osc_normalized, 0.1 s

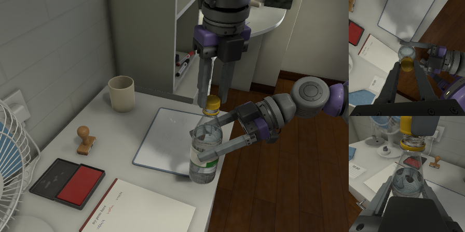R 532 -58 148, 79 45 -41, 50 -87 0, 58. L 520 -66 267, 1 -2 -100, -77 -64 0, 30. Camera 460 349 564, 23 -73 -64, -95 -32 3

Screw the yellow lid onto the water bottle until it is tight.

[0.000, 0.000, 0.000, 0.000, 0.000, 0.000, -0.33, 0.001, 0.000, -0.012, 0.000, 0.000, 0.000, 0.48]
